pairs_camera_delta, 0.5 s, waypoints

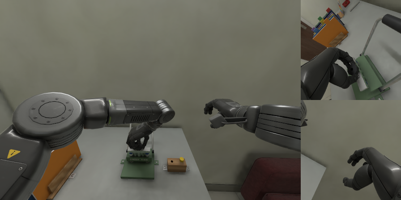R 242 74 402, 4 58 82, 4 -82 58, 42, tips 15 18 124, 24 76 125, 6 75 125, -10 40 66, -21 39 60. L -55 218 475, 0 94 35, 100 2 -6, 25, tips 16 -27 124, 24 -67 126, 6 -66 125, -10 -41 58, -21 -41 53. Base. Camera 487, -1 -93 -36

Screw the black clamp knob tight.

R: position x=+0 y=-1 z=+0 rotation rx=-0.2 ry=-0.1 rz=+0.0 grip=+1 thumb thumb_x=+0 thumb_y=+0 thumb_z=+0 index index_x=+0 index_y=+0 index_z=+0 middle middle_x=+0 middle_y=+0 middle_z=+0 ring ring_x=+0 ring_y=+0 ring_z=+0 little little_x=+0 little_y=+0 little_z=+0 | L: position x=+0 y=+0 z=+0 rotation rx=-0.4 ry=+59.2 rz=+22.1 grip=-16 thumb thumb_x=+4 thumb_y=-34 thumb_z=-14 index index_x=-4 index_y=+22 index_z=-8 middle middle_x=-1 middle_y=+14 middle_z=-7 ring ring_x=-1 ring_y=-2 ring_z=-1 little little_x=+0 little_y=-1 little_z=-1 | base forward=+0 left=+0 turn_left=+0.0
